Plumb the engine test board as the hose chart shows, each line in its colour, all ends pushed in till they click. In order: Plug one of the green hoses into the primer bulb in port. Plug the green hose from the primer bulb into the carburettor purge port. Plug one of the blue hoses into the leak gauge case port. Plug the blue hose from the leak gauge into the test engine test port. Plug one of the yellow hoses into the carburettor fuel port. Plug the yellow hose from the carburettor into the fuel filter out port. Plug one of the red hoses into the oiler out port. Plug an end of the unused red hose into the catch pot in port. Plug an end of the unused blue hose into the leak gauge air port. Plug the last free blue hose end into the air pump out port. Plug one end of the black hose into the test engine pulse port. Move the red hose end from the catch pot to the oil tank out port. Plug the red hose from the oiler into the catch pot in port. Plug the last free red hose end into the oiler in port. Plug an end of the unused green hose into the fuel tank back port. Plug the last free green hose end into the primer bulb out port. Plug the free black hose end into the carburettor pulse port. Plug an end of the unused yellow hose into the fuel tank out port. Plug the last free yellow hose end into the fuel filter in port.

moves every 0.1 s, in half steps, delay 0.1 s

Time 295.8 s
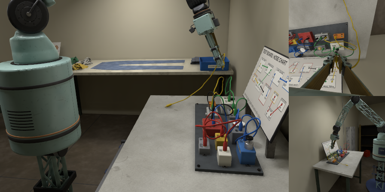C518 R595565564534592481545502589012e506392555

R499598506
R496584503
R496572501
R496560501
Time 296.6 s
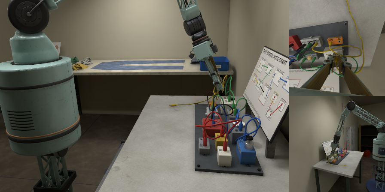C518 R594594566537591481545500590012e517411561

R518520497
R525508494
R527502494
R526500496
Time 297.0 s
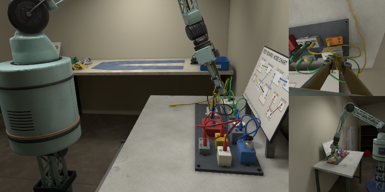C518 R598598565537591481545500590012e520415560

R520502499
R510506498500500498500
R504510499
R502512500
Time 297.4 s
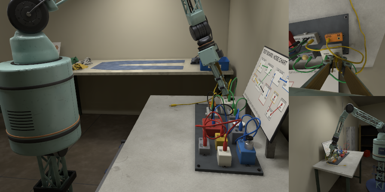C518 R601598564537591481545500589012e521416559

R500512500
hold
hold
hold
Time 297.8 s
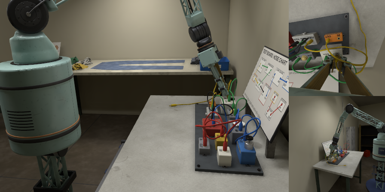C518 R601599564538591481545500589012e521417560

R500516500
R500524500
R500522500
hold
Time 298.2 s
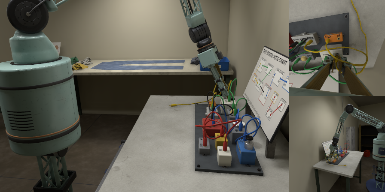C518 R601601564538590481545500589012e522418560

hold
hold
hold
R500508500
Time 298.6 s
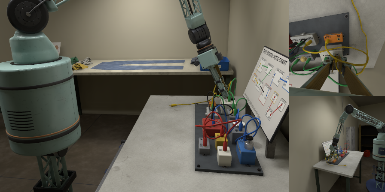C518 R601602564538591481545500589012e522419560

R500504500
R500500500502500502510
hold
hold
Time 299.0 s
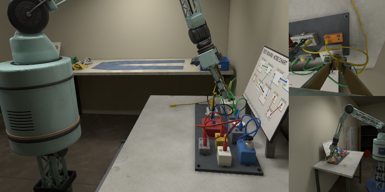C518 R601602564538591482545500589013e522418560

hold
R500498500
R496490501
R492480503
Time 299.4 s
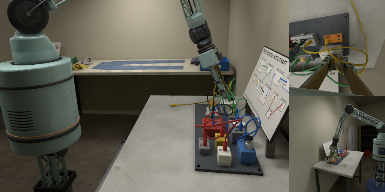C518 R601601564537591482545499589023e522418559

R485464506
R478448512
R470424515
R464410516
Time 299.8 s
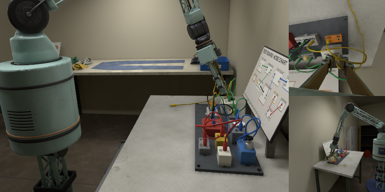C518 R598593566538591482544499590023e516408560

R466398516
R474394512498500502500
R483388507
R490388502
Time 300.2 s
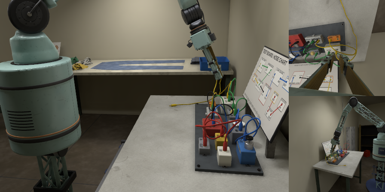C518 R592571569539591483544499590023e504391558

R496390501499500504500
R500396500499500508500
R498412500500498514500
R490430502501496520500
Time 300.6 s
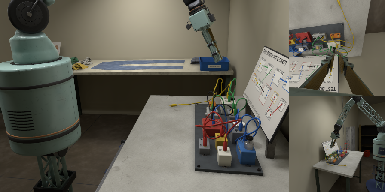C518 R591549569536592483543500590023e493378552

R475452508502494526500
R458470515503490532511
R444494519504488536500
R439512522506488539522
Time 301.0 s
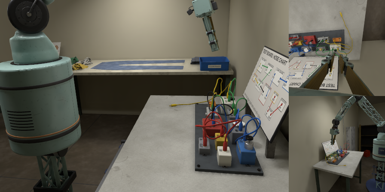C518 R585540571521597486538506593023e491375549

R437524524507490541500
R437526524507490541518
R435528523507488541500
R435528523507488543500
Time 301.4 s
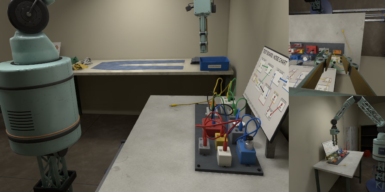C518 R572544576496599490528511595052e497380550

R439532522507488543500
R441536522507488541500
R442544519507488541500
R448552518507490541500
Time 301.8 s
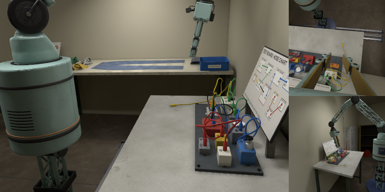C518 R559550580470595491516514598052e506391553

R460564516507490543500
R468572513507490543500
R473578510507490541500
R477580508506490539500
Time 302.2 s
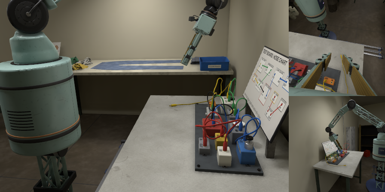C518 R551563583446584491504513599052e520414558

R479580507508488539500
R481578509508490539500
R481576509506490538500
R481574507506490536500
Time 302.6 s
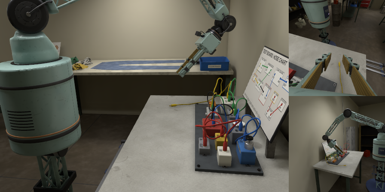C518 R547578585427567489493508599052e532443562

R481574507505490534500
R481574507505492534500
R479574507505494530500
R477574508504494524500
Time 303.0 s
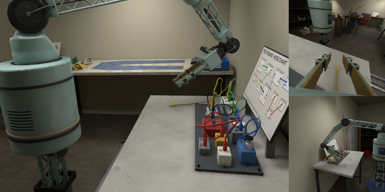C518 R544592586414549485484503599052e538473566

R477568506503496516500
R479562505
R485550504
R488536504
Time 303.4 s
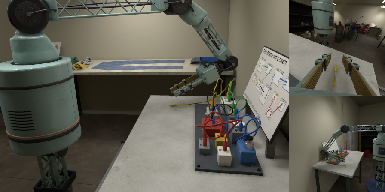C518 R540606587410541483481500598052e538489568

R494522503
hold
R498502500
R500500500500500500500
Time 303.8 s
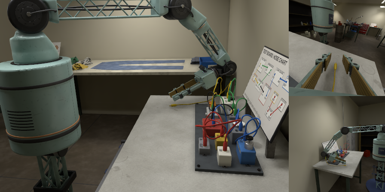C518 R538609588410541484482500598052e538491568

hold
hold
hold
hold
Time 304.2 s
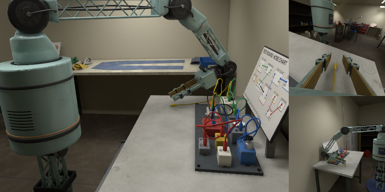C518 R538609588410541483482500598052e538491568

hold
hold
hold
R500508502500500500470
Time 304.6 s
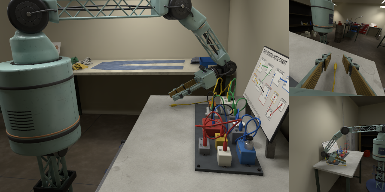C518 R538609588410541483482500598052e538491568

R502516502
R504530501
R506538501
R504538501
